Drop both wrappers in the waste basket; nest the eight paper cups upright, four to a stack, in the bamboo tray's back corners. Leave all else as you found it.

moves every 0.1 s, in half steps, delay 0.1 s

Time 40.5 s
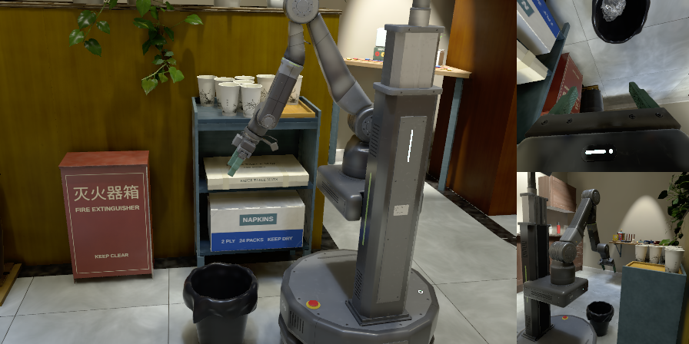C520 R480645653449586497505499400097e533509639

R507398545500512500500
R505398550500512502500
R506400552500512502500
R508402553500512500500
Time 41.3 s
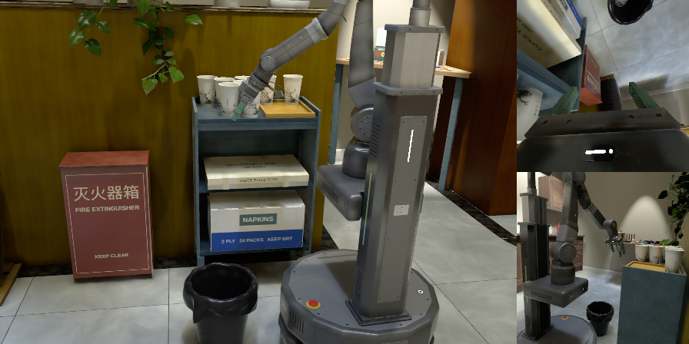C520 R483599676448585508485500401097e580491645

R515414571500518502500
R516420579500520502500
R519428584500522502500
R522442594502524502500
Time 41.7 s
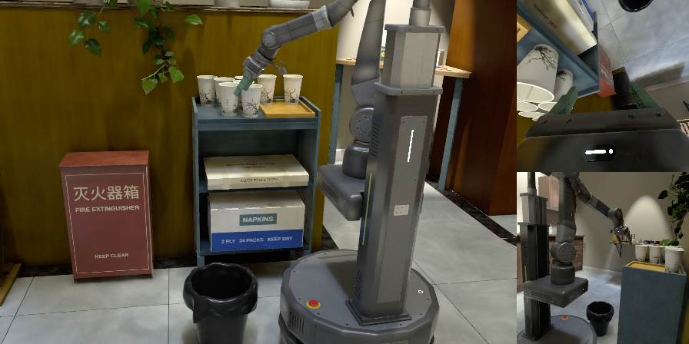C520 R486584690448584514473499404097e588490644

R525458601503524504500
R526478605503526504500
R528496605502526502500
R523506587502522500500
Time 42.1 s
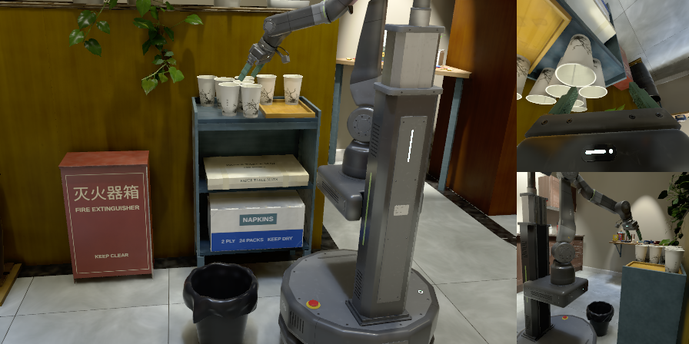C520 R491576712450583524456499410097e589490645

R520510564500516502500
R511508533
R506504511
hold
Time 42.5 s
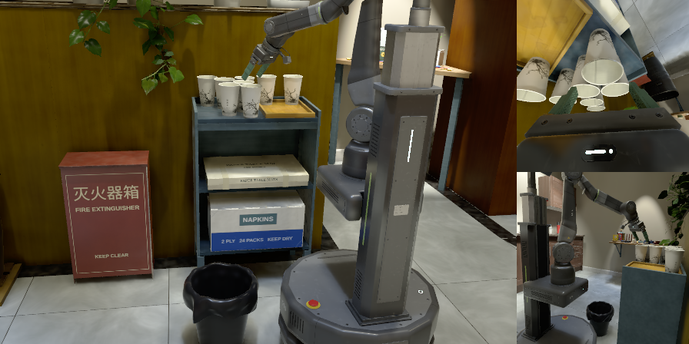C520 R495578723452583529448499415097e584491649

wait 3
R500500498
hold
hold
R500498500
hold
R500502500
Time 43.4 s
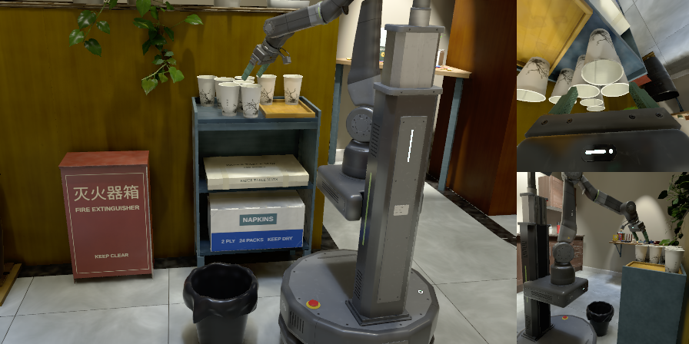C520 R494578723452583529448499415097e584491649

R500520500
R500538500502500500500
R498544498502498498500
R498538498
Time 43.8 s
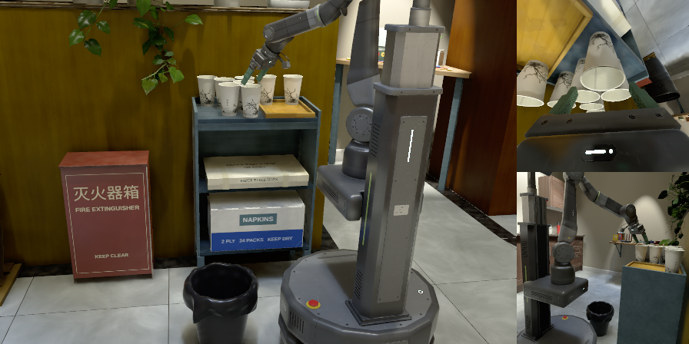C520 R494583723452583529448500415097e582491650

R500522500
hold
hold
R502498500500500500478
hold
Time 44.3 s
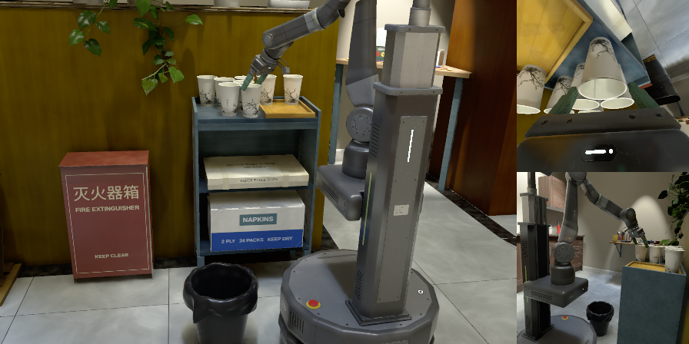C520 R494588723453583529448500414097e580491652

hold
hold
hold
R500496500
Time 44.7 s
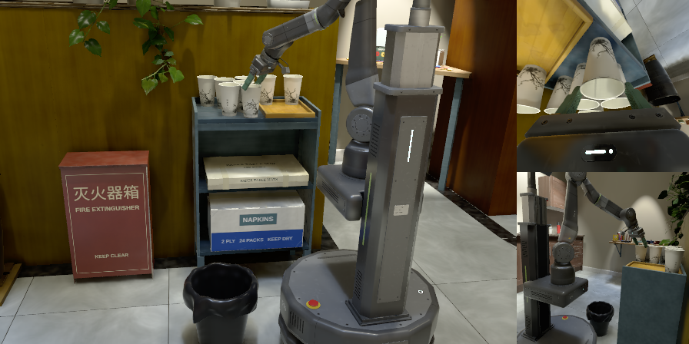C520 R494588723453583529448501414079e580491651

R500488500
R502468500
R502446500
R502420500
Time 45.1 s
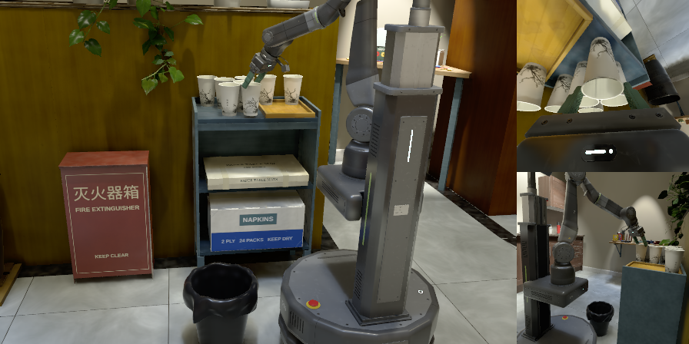C520 R494585723453583529448501414076e581491651

R500404498
R502398500
R505402503
R515418518500504502500
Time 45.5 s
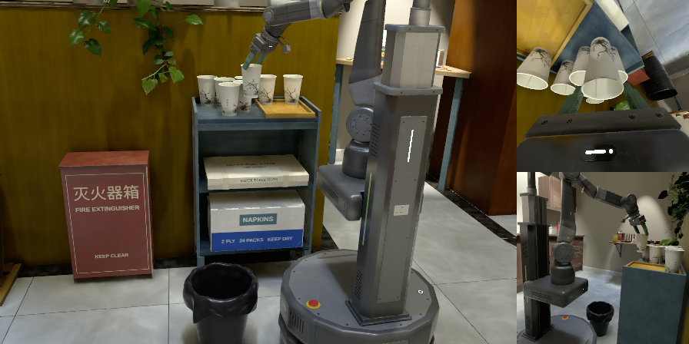C520 R494565723453583529448501414076e588490647

R525438535500508502500
R543464556500514500500
R558486574500518500500
R565498583500520500500
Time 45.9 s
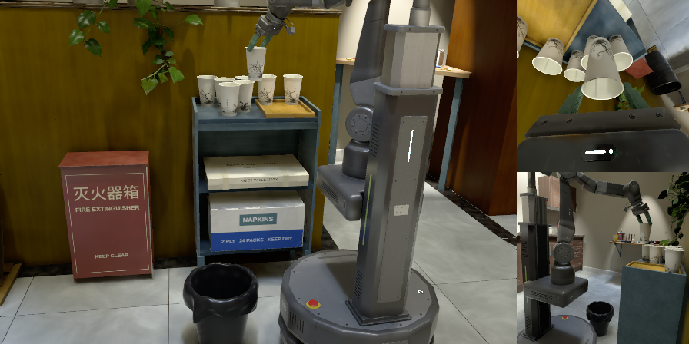C520 R499552730454583532443500418076e590490646

R565498583500520500500
R565500581502520500500
R565500583502520500500
R565498581500520500500
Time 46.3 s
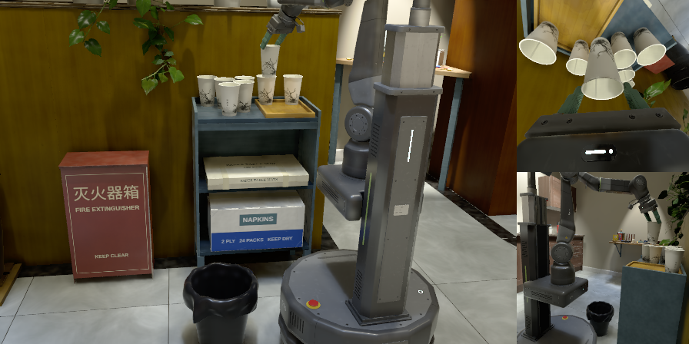C520 R513551748459583538432500427076e588490649

R560500578500518498500
R550498563502514498500
R537500545502512500500
R522498523
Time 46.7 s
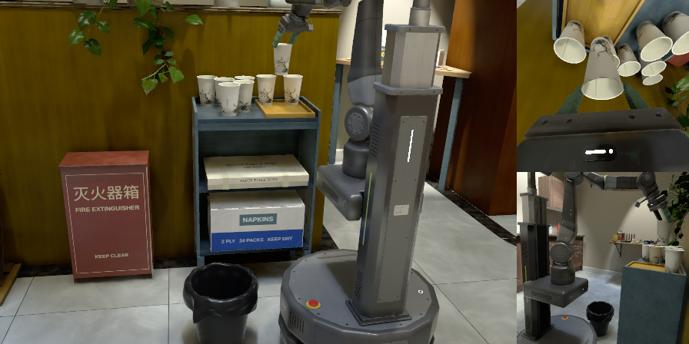C520 R526551764464583543423500436076e585491656

hold
hold
hold
hold
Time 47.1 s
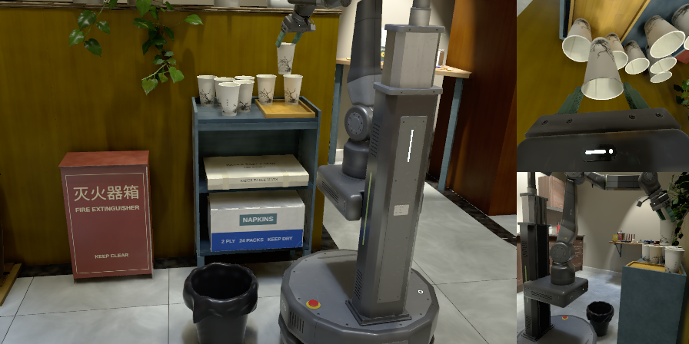C520 R528551767465583544422500438076e585491657

R517500520
R535502543
R543514556
R540528553
R527552534500500500500
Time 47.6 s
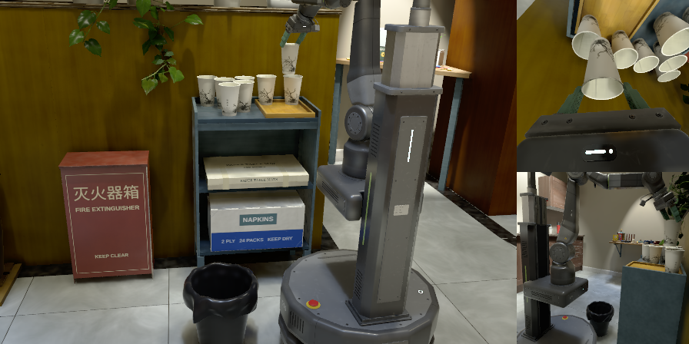C520 R534553775465583544422500438076e584492662

R514574514
R507584503500500500500
R502584500
R500568498
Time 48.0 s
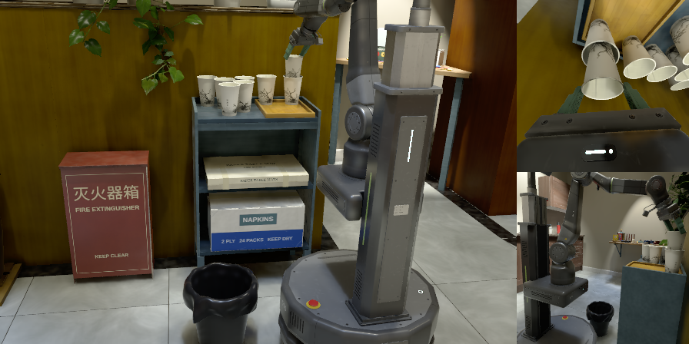C520 R538567780465583544422500438076e582494668

R499552496
R501540496
R502532498500500500522
R502518498
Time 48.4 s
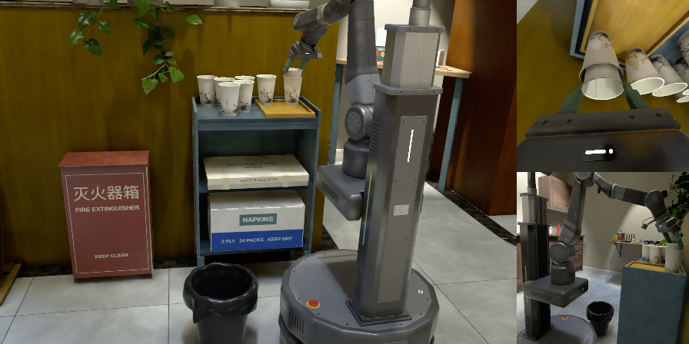C520 R538580780465583544422500438076e580495671

hold
hold
hold
hold
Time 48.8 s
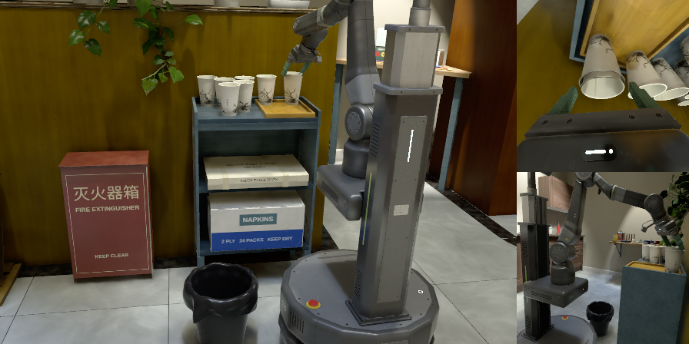C520 R538582780465583544422500438098e580495672

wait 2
R500470498
R495444495500498500500
R481434483500490500500
R465442471500480500500
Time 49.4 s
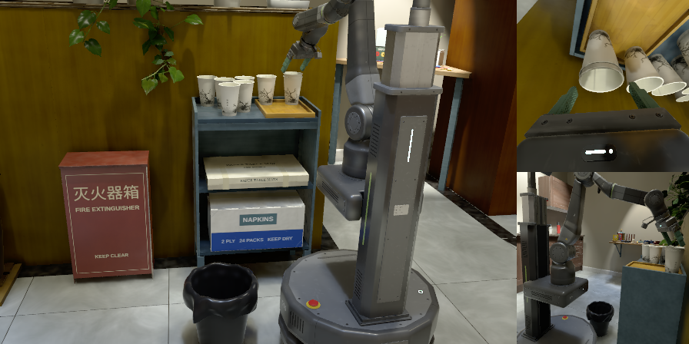C520 R537577779465583544422500438098e581494670

R447462457500470500500
R438480449500466500500
R433490445500464500500
R433492443500462502500
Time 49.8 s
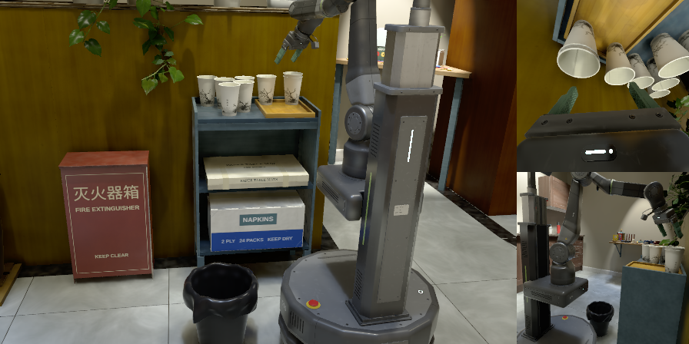C520 R527568771458583536436500423098e581493666

R433494443500462502500
R433496443500462500500
R435500445500462500500
R435504445498462500500
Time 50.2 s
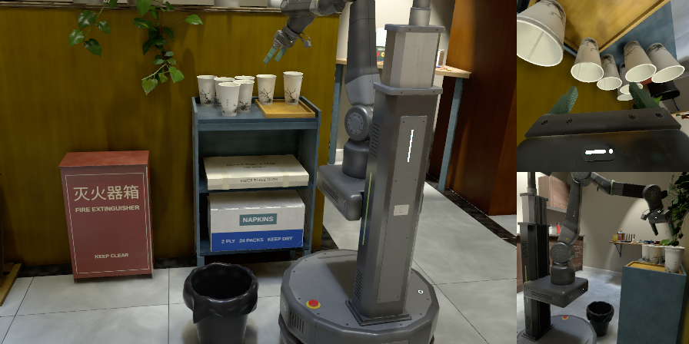C520 R510567758448583521463500407098e579493664

R435506443498464502500
R435510443500464502500
R437514443500462500500
R437518445500462500500
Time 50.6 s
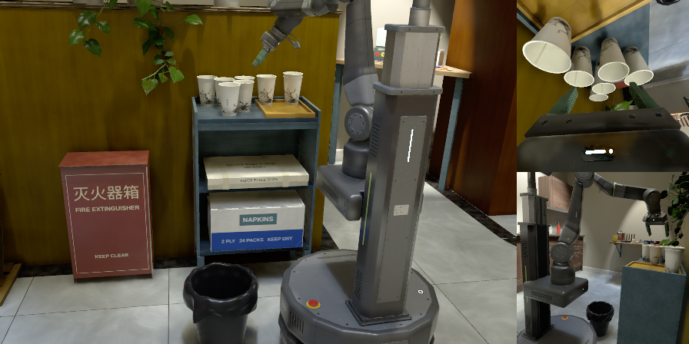C520 R498569747444583508486500401098e576494665

R437520445500462500500
R439522443498464502500
R439522443498464502500
R441520446500464500500
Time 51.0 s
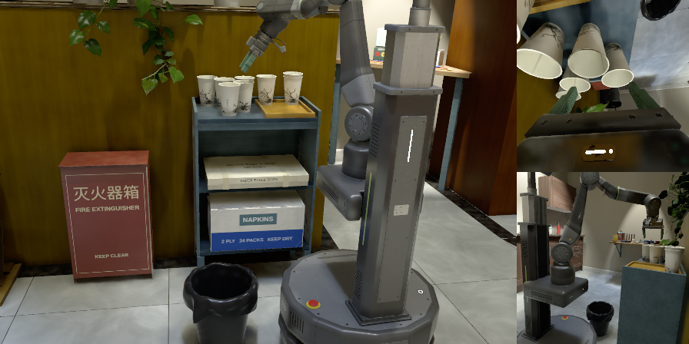C520 R484573735445583492514500401098e569496668

R453518457500470500500
R467514469500480500500
R483506482500490502500
hold
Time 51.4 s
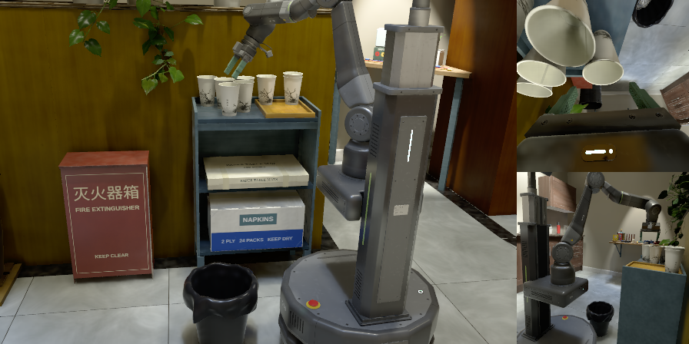C520 R473578726448583480535500406098e562499670

hold
R504496499500500500500
hold
R502502500
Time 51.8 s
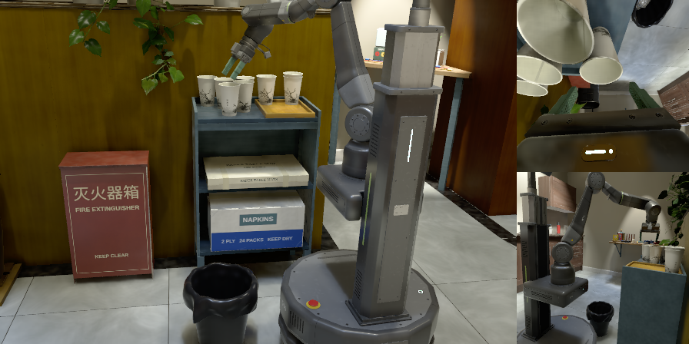C520 R472578725448583479537500407098e561499670

R504518499
R504536501
R504542501
R504538499
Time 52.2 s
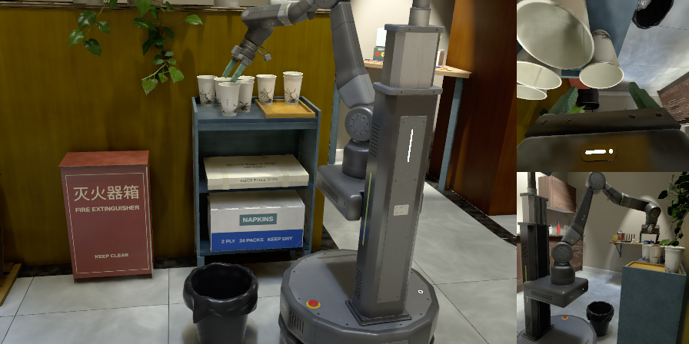C520 R472582726448583479537500407098e560500671

R504522499
hold
hold
R502498498500500500477
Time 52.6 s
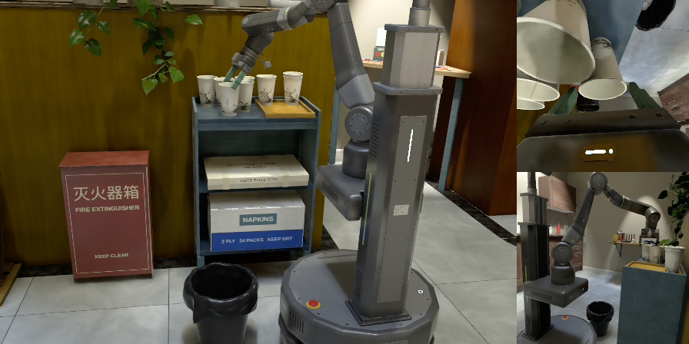C520 R473587726448583479537500407098e559500673

hold
hold
R502498500
hold
hold
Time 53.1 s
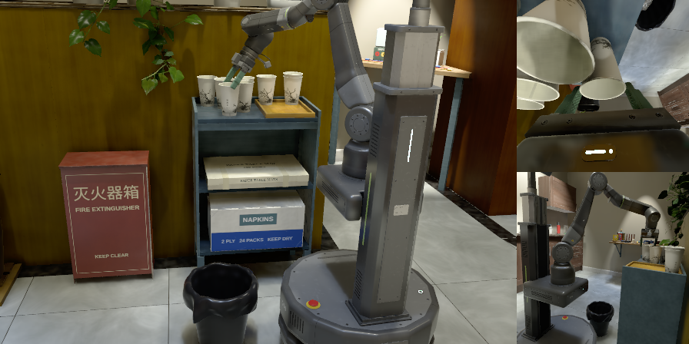C520 R473587726448583479537500407080e559500673

hold
R502494500
R502486500
R502464498
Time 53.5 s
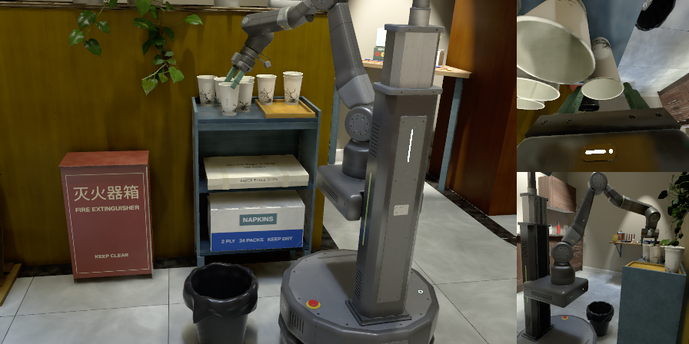C520 R473587726448583479537500407075e559500673

R502440498
R502414498
R504398497
R504392499
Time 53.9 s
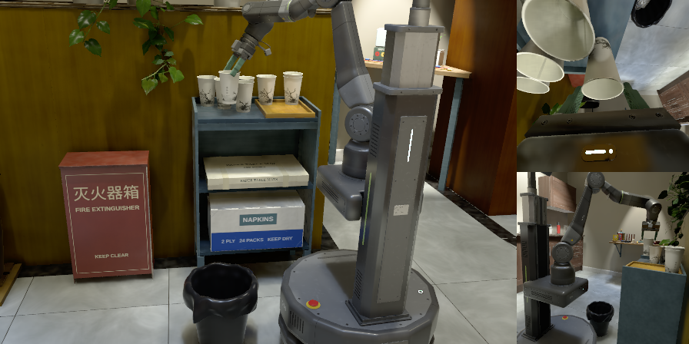C520 R473570726448583479537500407075e563498669

R504394501
R512408510500508500500
R525430520500516500500
R541458532500524500500
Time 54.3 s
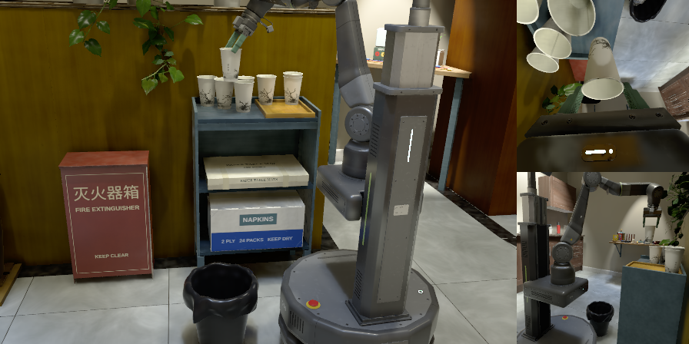C520 R474552727447583482533500406075e565497667

R553484543500532502500
R560496550500536502500
R562498551500536500500
R562498551500536500500
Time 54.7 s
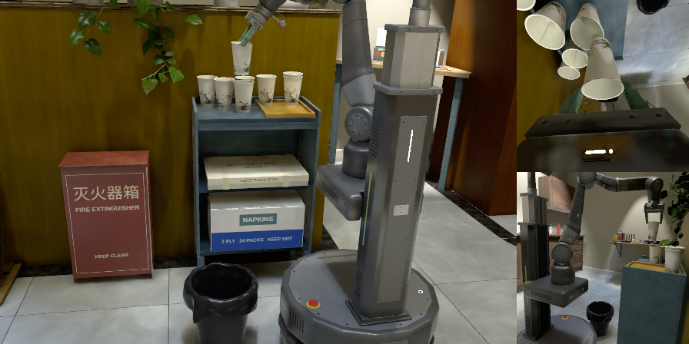C520 R486548737444583494510500400075e572495665

R562500551500536500500
R564500551500538500500
R562498551500538500500
R562498549502538500500
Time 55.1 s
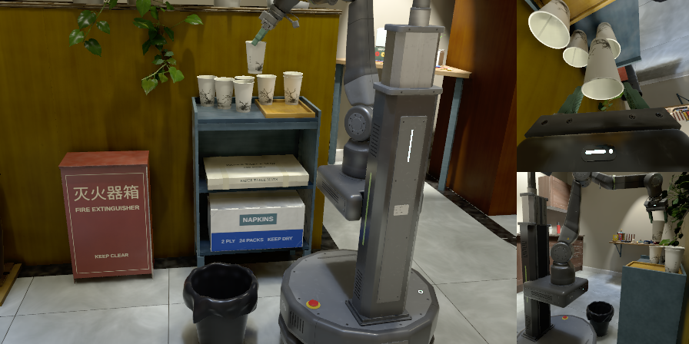C520 R499549748444582510482499402075e578493662

R564498549502536498500
R564500549500536498500
R562500551500538500500
R564500551500538500500
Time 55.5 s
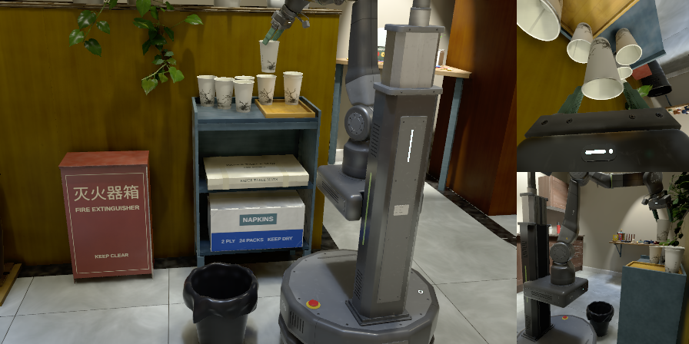C520 R512548759449583524456500410075e581492661

R562498547500536500500
R550498539502528500500
R538498527502520500500
R520498513500512500500
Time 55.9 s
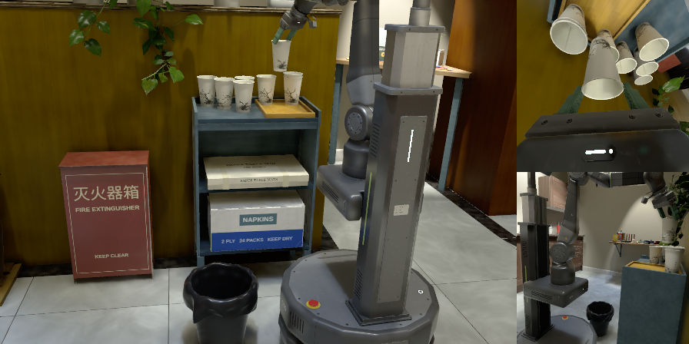C520 R524548769456583536436500423075e583492661

hold
hold
hold
R523500517
R546502534
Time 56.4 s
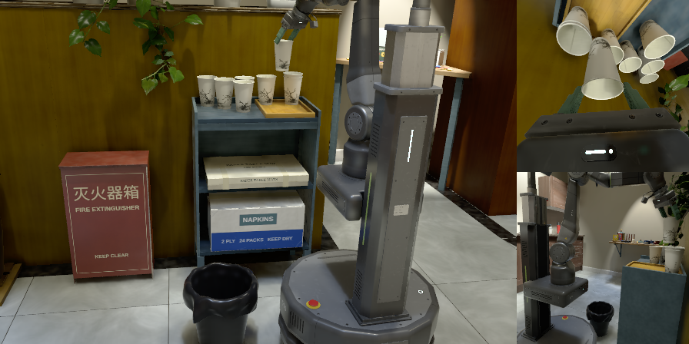C520 R526548770458583537434499425075e583492661

R555512542502500500500
R550528539
R534554527
R516576512500500498500
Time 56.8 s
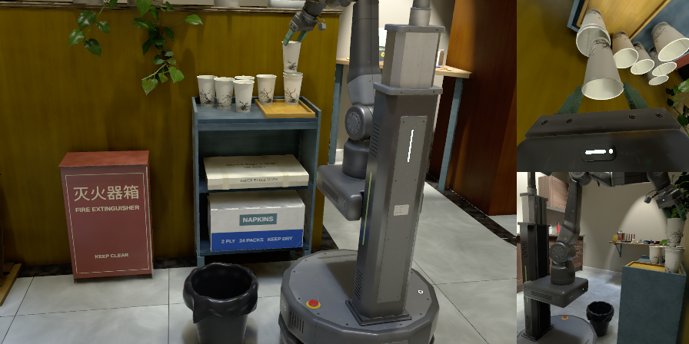C520 R536551778458582538434500425075e584493666

R504584501
R502582500
R502568498
R502550498
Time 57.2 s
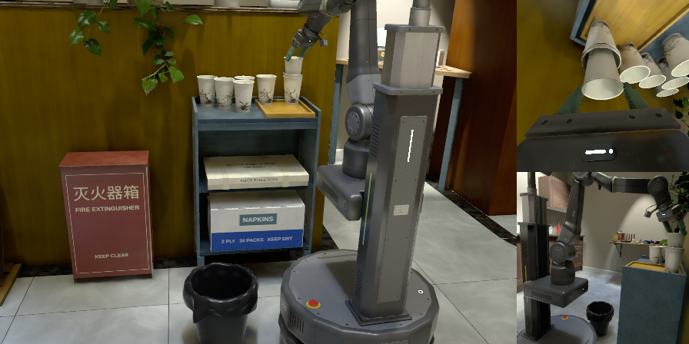C520 R538569780458583537434500425075e582494671

R502538498
R502532498500500500522
R502520498
hold
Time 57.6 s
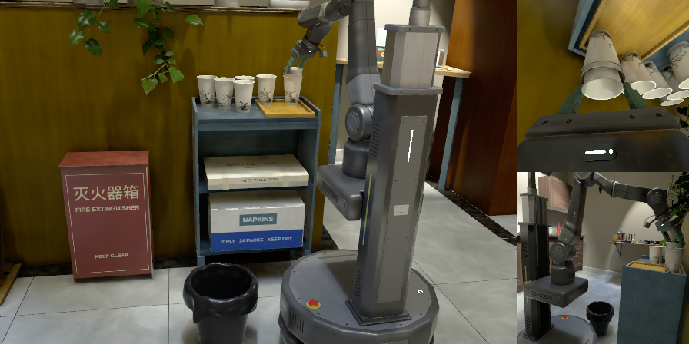C520 R538579780458583537434500425075e581495673

hold
hold
hold
hold
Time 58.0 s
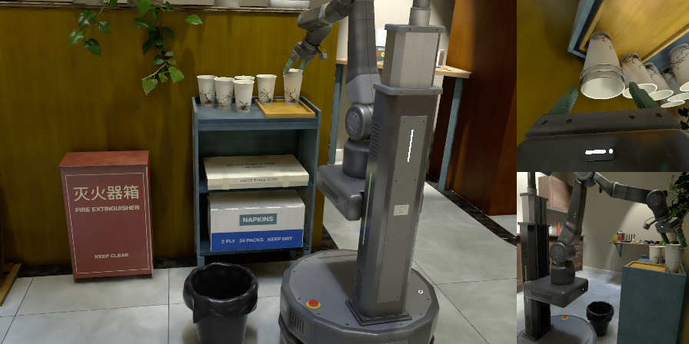C520 R538580780458583537434501425097e581495674

hold
R500472498
R495446497
R481440485
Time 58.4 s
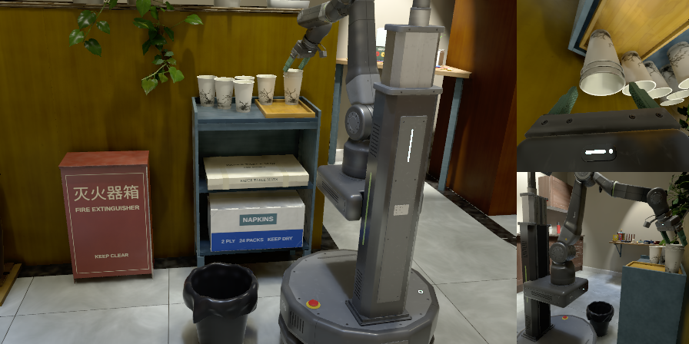C520 R538574780458583537434501425097e582495672

R464452473
R441472458502500502500
R425490447
R418498442
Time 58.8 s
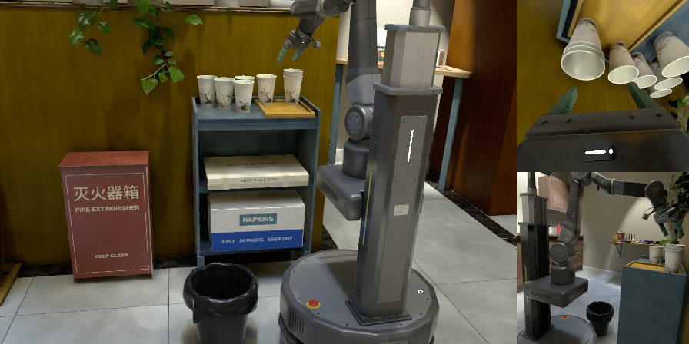C520 R528568773458582538434501425097e581494667

R416498440500500502500
R416498440
R416498440
R416502442500500502500
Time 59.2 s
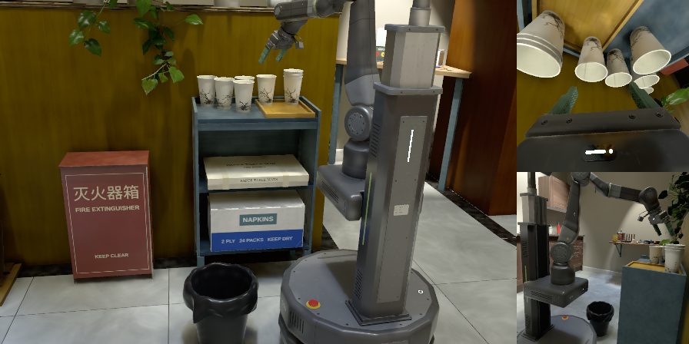C520 R510567761458582538433501425097e579493661

R416506442
R423524445
R432540452
R450544463
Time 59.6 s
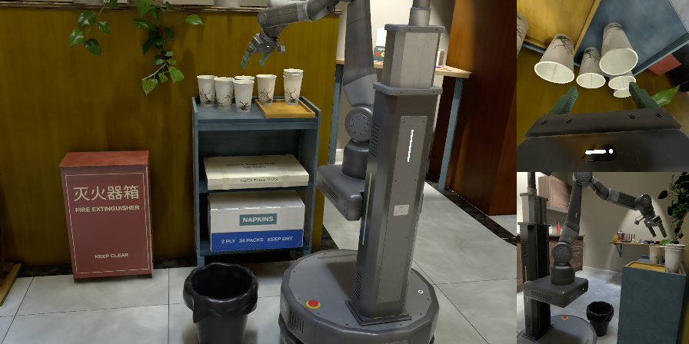C520 R492571749457582539433501426097e575493659

R468538476500500502500
R486522488
hold
hold
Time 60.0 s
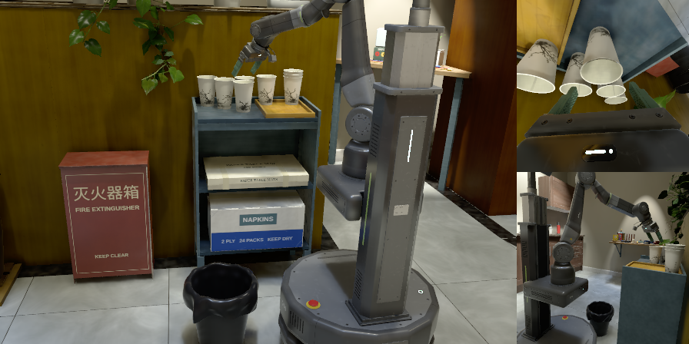C520 R486578744457581539433500426097e570494660

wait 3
R502498502
hold
R502498500
hold
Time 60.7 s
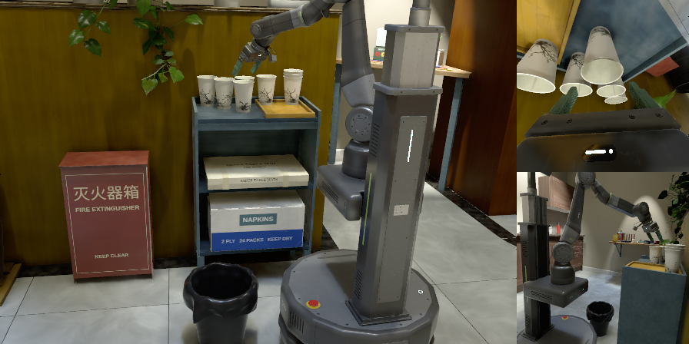C520 R486578745457581539433500426097e570494660

hold
R502518500
R502538500
R502546500
R502538500
R502522498
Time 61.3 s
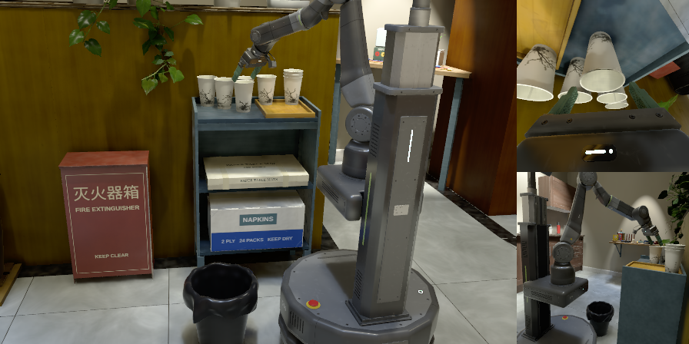C520 R486584745457581539433500426097e568495661

hold
hold
R502498500500500500478
hold
hold
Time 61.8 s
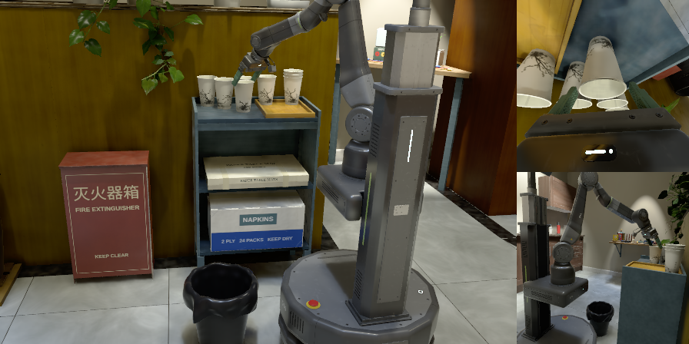C520 R486587745457581539433500426097e567495662

hold
hold
hold
hold
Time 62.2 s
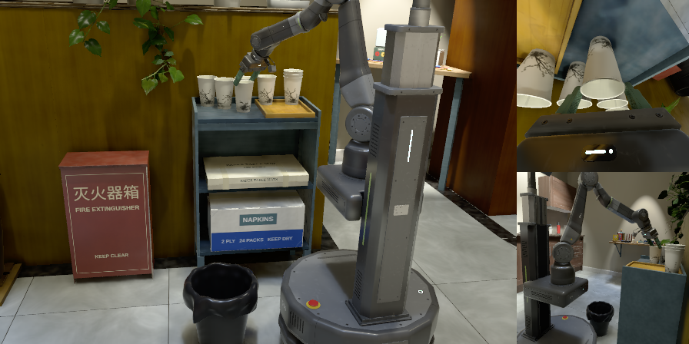C520 R486587745457581539433500426078e567495662

R502494500
R502488500
R502464500
R502438500
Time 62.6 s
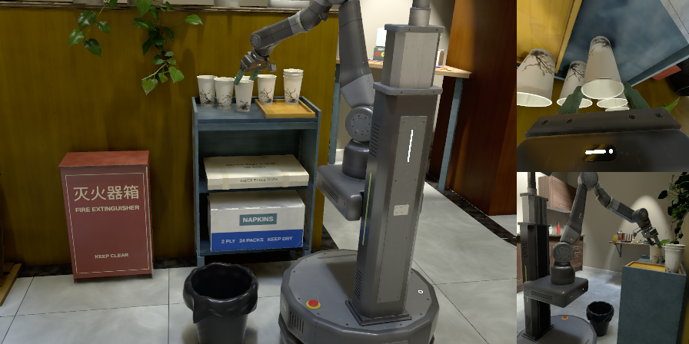C520 R486586745457581539433500426076e568495661

R502412498
R504396501
R520396511500504500500
R540406526500508500500
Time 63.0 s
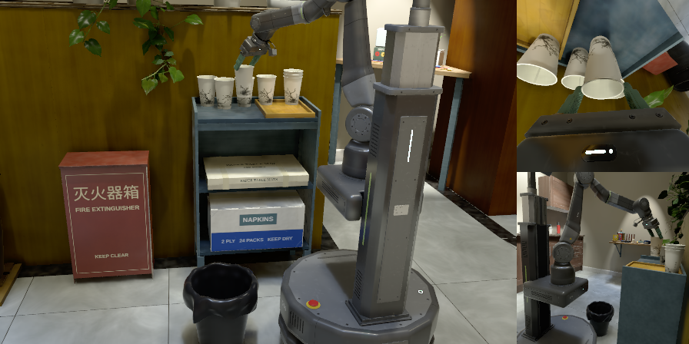C520 R486569745457581539433500426076e572493658

R565430543500512500500
R583454554500516500500
R590466561500516500500
R590468561500516500500
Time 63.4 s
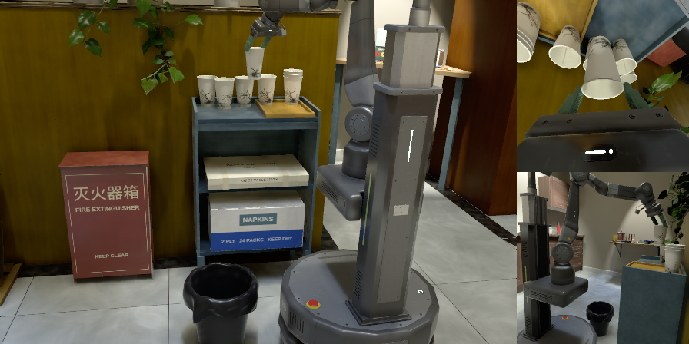C520 R499554753460581542427500432076e579492656

R592470561502518500500
R590474557502518500500
R574476547500514500500
R552482537500510500500
